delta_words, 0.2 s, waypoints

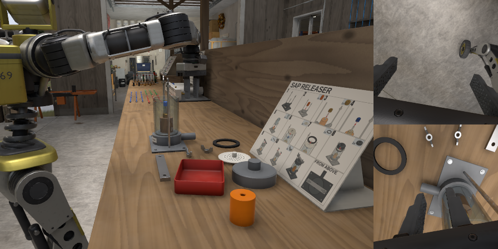R 18 132 1046, 0 100 0, -76 0 -65, 31. L -789 90 1382, 0 100 0, 70 0 -71, 110. Base. Camera 342, 0 23 97, 100 1 0

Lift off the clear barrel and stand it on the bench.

R left 39 up 20 away 25 tipaway 0 L right 0 B500500500
